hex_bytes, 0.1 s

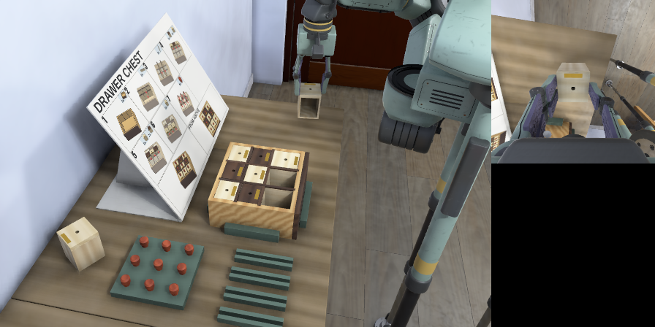R 161 599 994, -1 100 0, 100 1 -7, 51. Base. Camera 720, 0 65 76, 100 0 0

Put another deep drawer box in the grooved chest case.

7C77ED7F1802800853A81800800800
